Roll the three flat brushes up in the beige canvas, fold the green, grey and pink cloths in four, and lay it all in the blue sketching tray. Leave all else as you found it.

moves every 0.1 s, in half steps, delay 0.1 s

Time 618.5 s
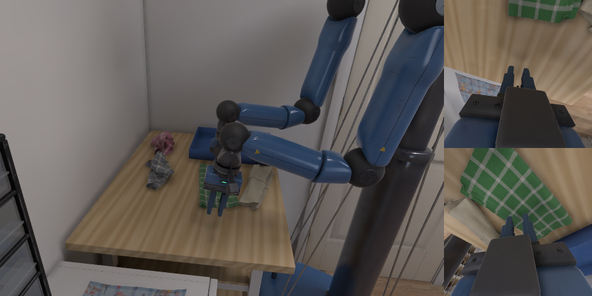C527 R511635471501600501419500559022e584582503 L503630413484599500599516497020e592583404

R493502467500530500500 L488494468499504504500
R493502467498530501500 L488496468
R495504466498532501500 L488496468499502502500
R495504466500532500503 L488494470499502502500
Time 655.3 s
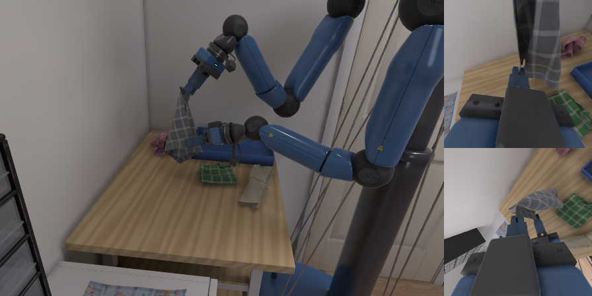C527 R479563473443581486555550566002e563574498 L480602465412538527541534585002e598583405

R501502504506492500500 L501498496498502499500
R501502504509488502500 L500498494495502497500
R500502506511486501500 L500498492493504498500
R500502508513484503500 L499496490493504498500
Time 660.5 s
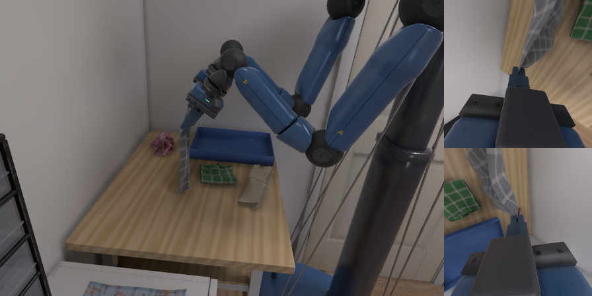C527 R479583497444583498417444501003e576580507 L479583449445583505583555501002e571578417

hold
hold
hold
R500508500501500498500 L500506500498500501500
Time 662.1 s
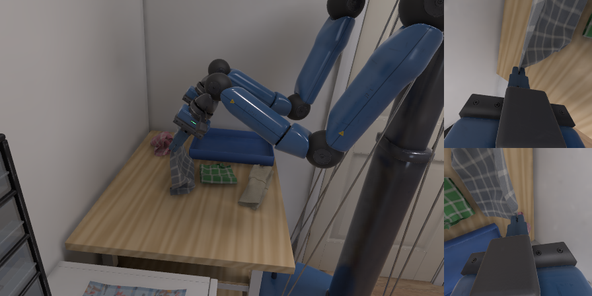C527 R469600498446584498416446501003e575580508 L469600447446584503584554500002e570578416

R471530501 L471530499
R471530501 L471532501
R469530500 L471532501501500502500
R469530500501500502500 L469530500
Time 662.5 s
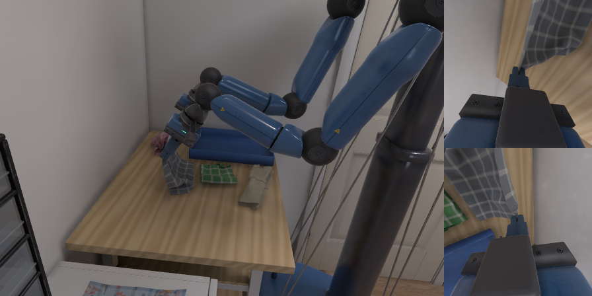C527 R463607498446584498416446501003e572579508 L463607447446584503584554500002e567576416

R467530500 L467530500499500502500
R467530500501500504500 L467528500499500502500
R467528500 L467528500501500504500
R467528500499500502500 L467530500
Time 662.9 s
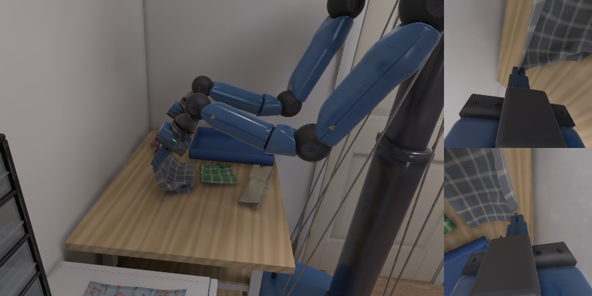C527 R456614498444583499417444501003e567577507 L455614447445583503583555500002e562574417

R468530502499500502500 L467528500501500502500
R465530501501500504500 L465530499499500504500
R461530500502500506500 L461532500
R456532499500500506500 L457532501502500506500
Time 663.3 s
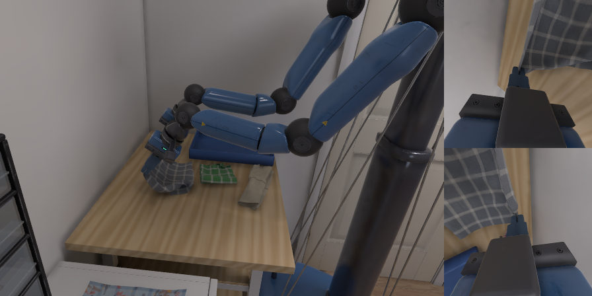C527 R448621498443582499418443501003e561574507 L448621447443582503582557500002e557571418

R453532502500500506500 L453532502502500506500
R455530501500498506500 L457532501500500506500
R461528500500498506500 L461526500500500506500
R473520501 L471520499
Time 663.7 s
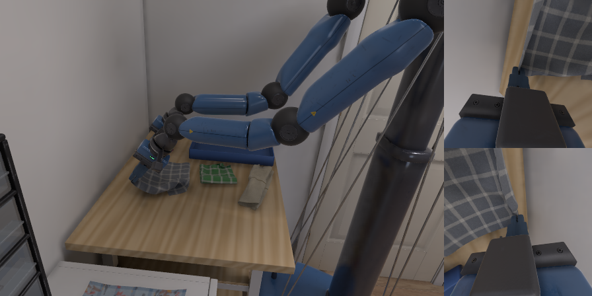C527 R438628498439579498421439501003e552570507 L438628447439579503579561501002e547564421

R484510500501500502500 L484510500501500502500
R494504500 L494504500501500502500
hold
hold
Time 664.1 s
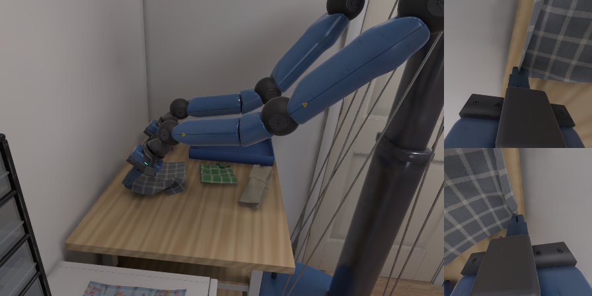C527 R433632498438578498422438501003e547566506 L433632447438578504578562501002e542560422

hold
R512486499 L513488501
R525474500499500498500 L527474501499500498500
R539462500501500496500 L539460500499500496500
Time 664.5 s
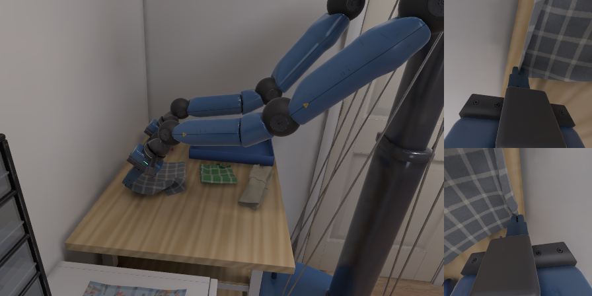C527 R434630498438578498422438501003e549567506 L434631447438578504578562501002e543561421

R549450499500500494500 L549450499498500494500
R556444500500500494500 L555444498500500492500
R558442499500500494500 L557442497500500492500
R556444500500500494500 L556444500500500494500
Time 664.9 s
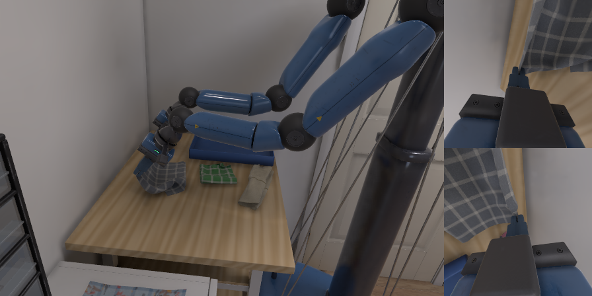C527 R444620498441580498420441501003e559573507 L444620447441581503581559501002e554569419

R554446500500500492500 L554448500498500494500
R551448499500500492500 L551448499498500494500
R549448499500500494500 L549446499498500494500
R549446499500500494500 L549446499500500494500
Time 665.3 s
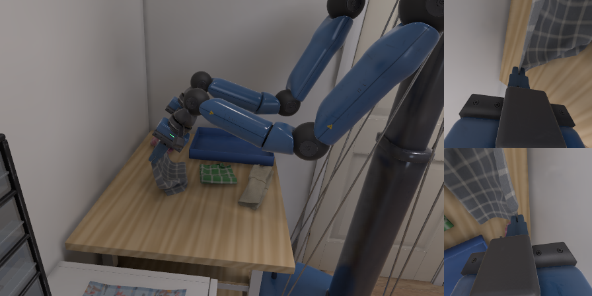C527 R456608498445583498417445501003e566577507 L456608447445583503583555501002e562574417

R551446499500500494500 L551446499500500492500
R549448499500500494500 L549448499
R548452500500500494500 L548452500498500494500
R546456500 L543456499
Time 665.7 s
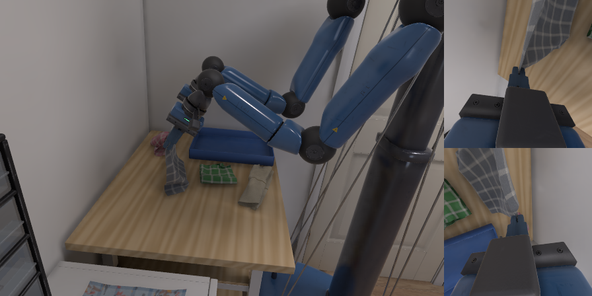C527 R468596498448585499415448501003e571578507 L467596447448585503585552500002e567576417

R541462500 L541462500
R539470500499500498500 L539470500499500498500
R539474500 L539474500
R539478498 L537476499
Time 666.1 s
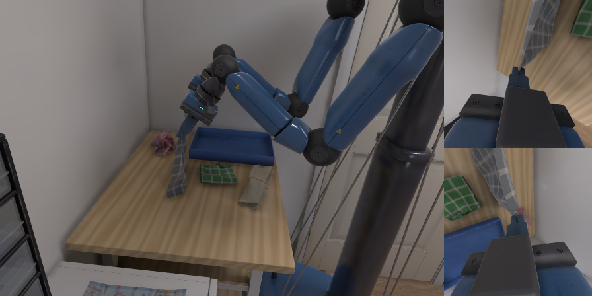C527 R477588498450586499414450501003e574579508 L477588447450587503587550500002e570577417

R535480499 L533480500
R525484500 L527486501
R516490500 L518490499
R508496500
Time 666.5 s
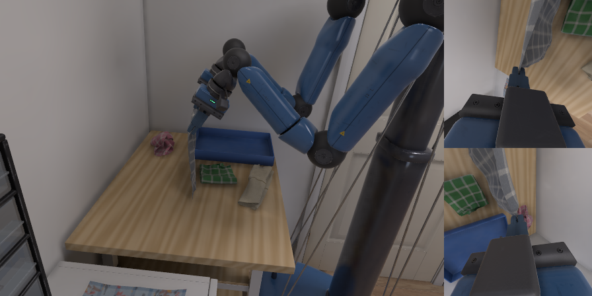C527 R485583498450586498414450501003e577580508 L484584447450587503587550500002e573578416

hold
hold
R500500500 L500500500
hold
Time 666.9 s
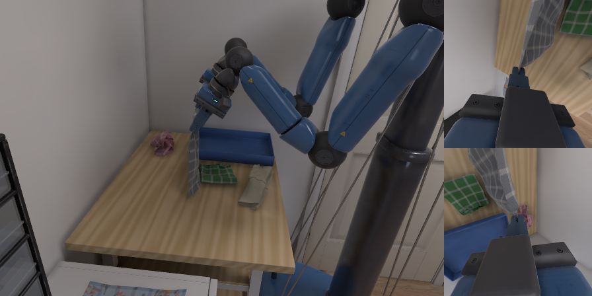C527 R486583498450587498413450501003e578581508 L485583447450587503587550500002e573578416

hold
hold
hold
hold
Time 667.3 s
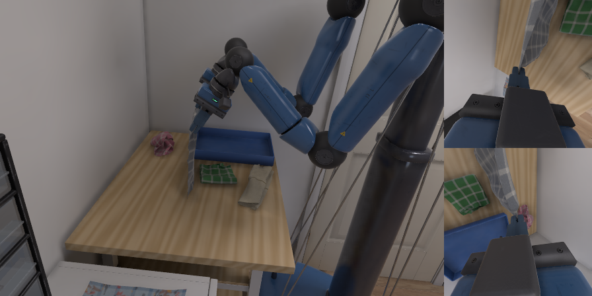C527 R486583498450587498413450501003e578581508 L485583447450587503587550500002e573578416

hold
hold
R500506500 L500504500
R500512500 L500512500
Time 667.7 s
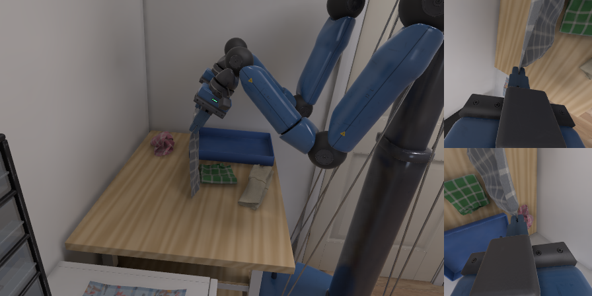C527 R486583498450587498413450501003e578581508 L485583447450587503587550500002e573578416

R500516500 L500518500
R498518501 L498518501
R498518501 L498516501
R496514499 L498516499
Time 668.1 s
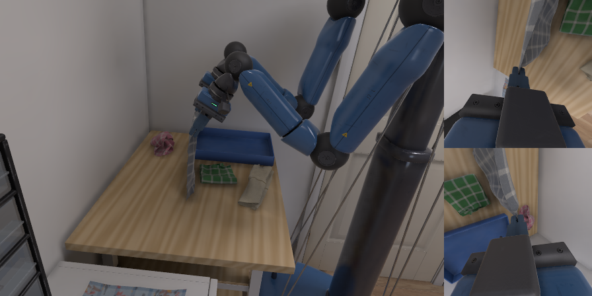C527 R485587498450587498413450501003e580581508 L485587447450587503587550500002e575579416

R492510500 L492512500
R485508500 L485506500
R477506500 L477504500
R471504501 L471504501
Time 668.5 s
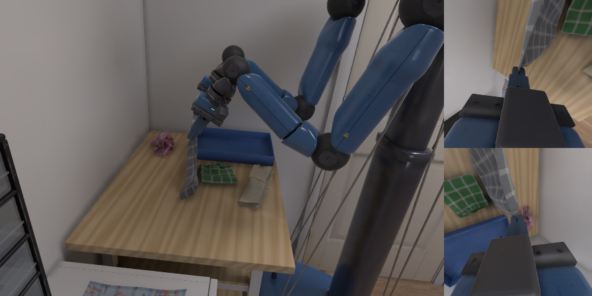C527 R483589498450587498413450501003e580581508 L483589447450587503587550500002e574579415

R467502500501500502500 L467504500501500502500
R465504501 L465504501
R465504501501500502500 L465506501
R467506500 L467506500501500502500
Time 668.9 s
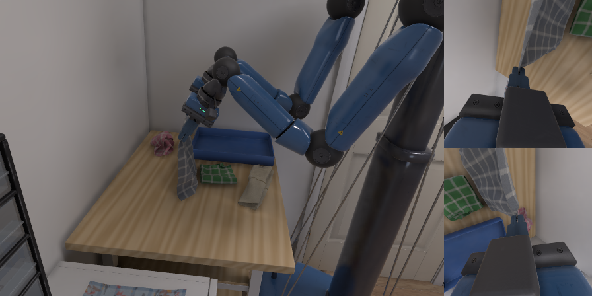C527 R476590498449586499414449501003e575580508 L476591447450586503586550500002e570577417

R469508500501500502500 L469506500
R473510499 L471508501501502502500
R473512501499500502500 L473512501
R473512501499500504500 L475514500499500502500
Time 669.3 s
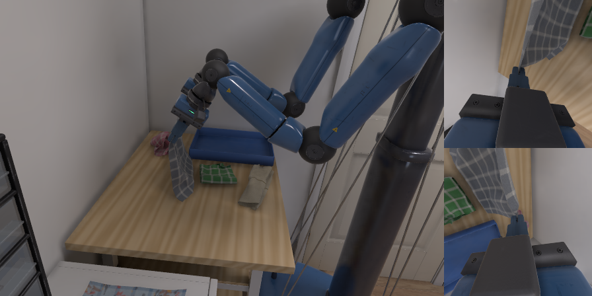C527 R469592498449586499414449501003e570578507 L469592447449586503586551500002e566576417

R473516501 L473516501499500504500
R473518501 L473518501501500504500
R473518501501500502500 L473520499501500504500
R471520499501500504500 L471520499
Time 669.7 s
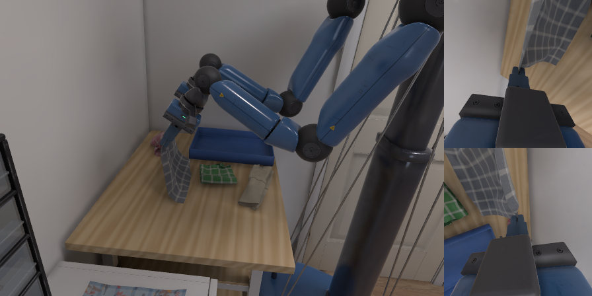C527 R463596498447585499415447501003e567577507 L463596447447585503585553500002e563574418

R469524500499500504500 L469522500501500504500
R467526500499500504500 L467526500501500504500
R465528501500500506500 L465530501499500504500
R463532501500500506500 L463532501500500506500
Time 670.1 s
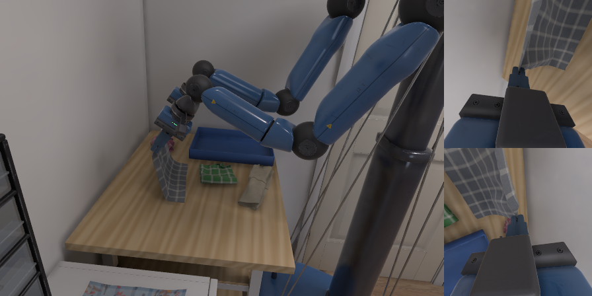C527 R456601498445584498416445501003e564576507 L456602447445583504584555500002e561573418

R463534501500500506500 L463534499500500508500
R463534499500498508500 L463534499500500508500
R465536501502498508500 L465536501502500506500
R467536500502500506500 L467534500502500506500
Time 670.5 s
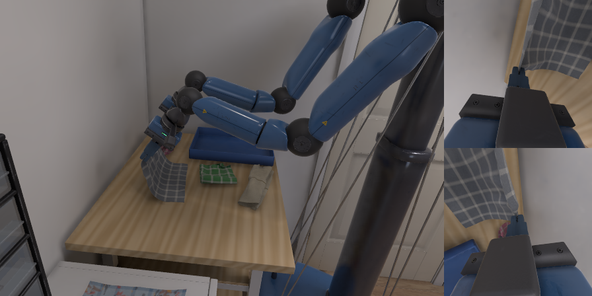C527 R448609498441581498419441501003e561574507 L447609447441581503581559500002e557571418

R465536501500500506500 L467536500500500506500
R465538501500500508500 L465538501500500508500
R465540501500500508500 L465540501500500508500
R465542499500500506500 L465542501500500508500
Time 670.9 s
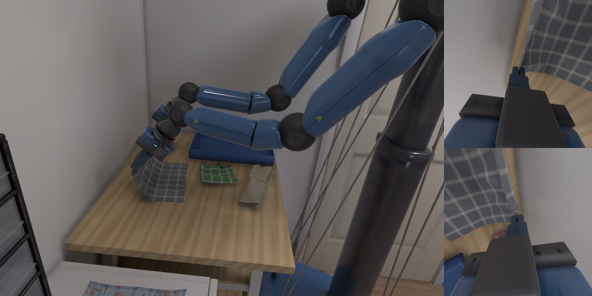C527 R440618499437578498422437501002e556572507 L440618447437578504578563501002e552568419

R469540500500500506500 L467540500502500506500
R473536501500500506500 L471536499502500506500
R480526501500500506500 L481526499
R487516499 L490516501499500504500
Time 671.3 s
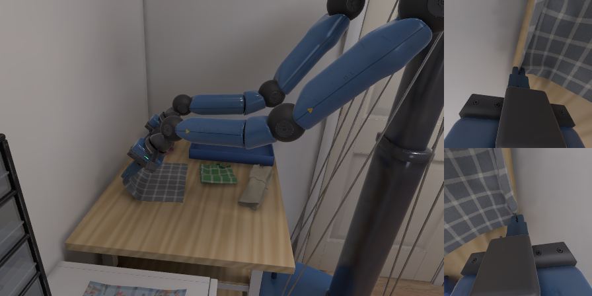C527 R432627499433574498425433501002e550568507 L432627447433574504575567501002e545562421

L496506501
hold
hold
L500500500
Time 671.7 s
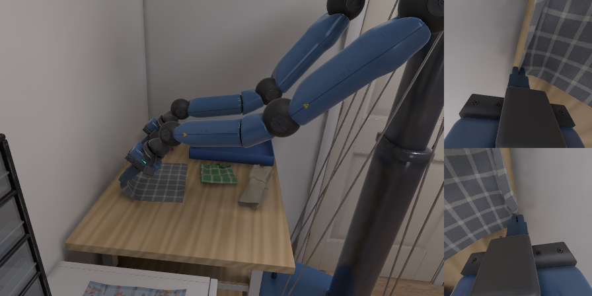C527 R431629499432573498427432501002e548567506 L431629447432573504573568501002e543560422

R500500500
hold
hold
R511498501499500496500 L514498498498500494500
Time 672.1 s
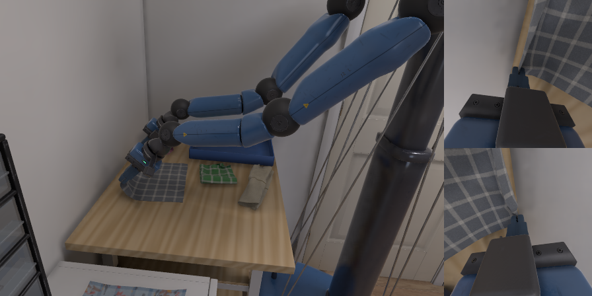C527 R431629499432574498426432501002e548567506 L430629447432573504573568501002e542560422

R523498500499498490500 L531498498497500488500
R535500499500498485500 L541500500498498486500
R544500501500498484500 L547500498498498484500
R546500500498498484500 L551500497495498483500
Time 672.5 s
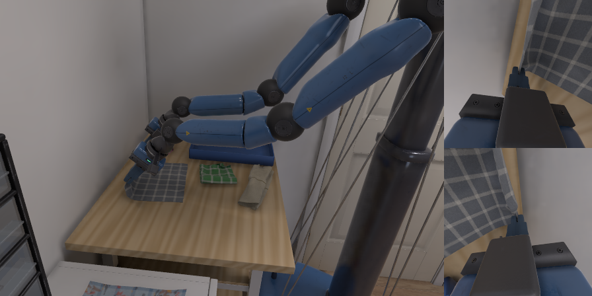C527 R435629499437578497422437501002e550568507 L436629447437578502578563501002e546563421

R546502500498498484500 L551500497496498485500
R544502501500498485500 L547502498499498488500
R542502501501498489500 L543502499499498490500
R541500500500498492500 L541502500499498490500
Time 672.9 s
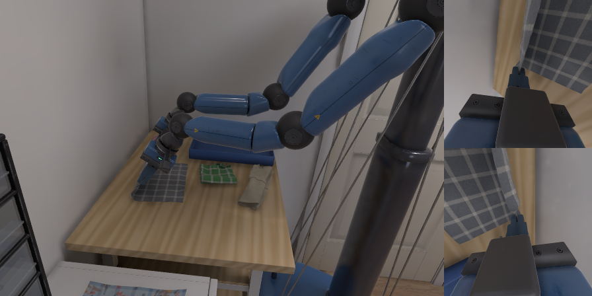C527 R445629499447585496415447500002e556572507 L447629447447585500585553501002e553568420

R541502500500500492500 L541502498500498492500
R539504500500500492500 L539502498500500494500
R537504501500498494500 L537504499500500494500
R533506500501498496500 L532506498498498494500
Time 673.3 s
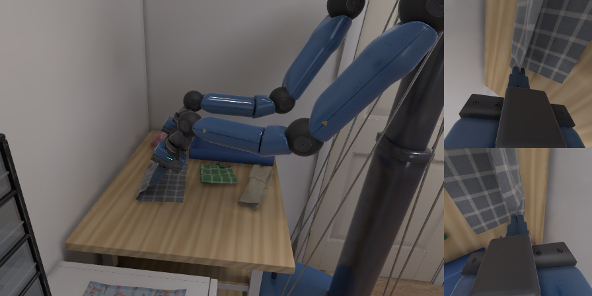C527 R454630499452588496412452499002e562575508 L456630446452588499588548502002e559572419

R529508501501500496500 L529510499499498496500
R527514501501500496500 L527514499501500496500
R527516499501498496500 L527516499501500496500
R525518500 L525516500
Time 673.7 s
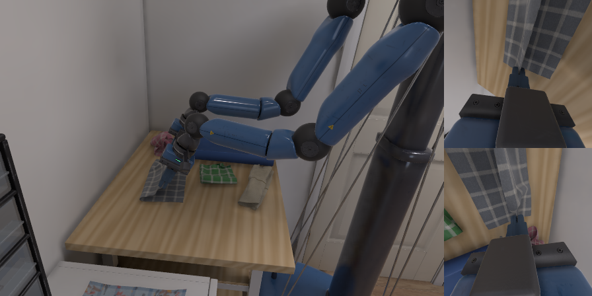C527 R461632499455589496411455498003e567577508 L462632446455589499589545502002e563574418

R523516500499500498500 L525518500499500498500
R523518500 L522518498
R523518500 L522518498
R519516501 L519516501
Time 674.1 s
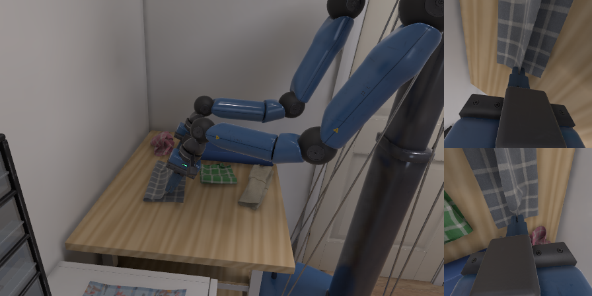C527 R466636499457590496410457498003e571579508 L468636446456590499590544502002e567576417

R515512500 L515512500
R506506500 L508506500
hold
hold
